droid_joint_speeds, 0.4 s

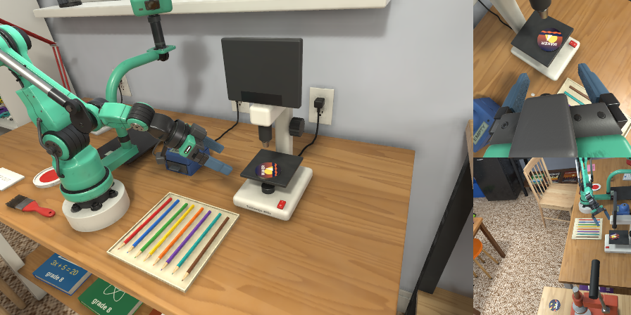R joints -12 -14 131 28 51 -41, 297 130 146, 55 49 -68, 67 -74 1, 76. Camera 604 -290 485, -45 70 -55, 87 48 -10

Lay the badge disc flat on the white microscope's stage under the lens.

[0.04, -0.10, -0.07, 0.03, 0.02, -0.04, 0.01]
